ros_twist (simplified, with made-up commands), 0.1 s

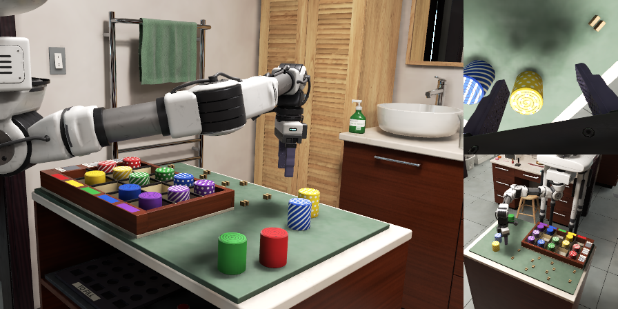R 846 -129 124, 0 1 -100, 65 76 0, 76. Base. Camera -63 -834 405, 70 69 -22, 71 -71 3

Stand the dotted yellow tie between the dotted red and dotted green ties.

twist: {linear: {x: 0.050, y: -0.160, z: -0.041}, angular: {x: 0.00, y: 0.00, z: 0.00}}
gripper: {position: 0.076}
cmd_vel: {linear: {x: 0.000, y: 0.000}, angular: {z: 0.00}}
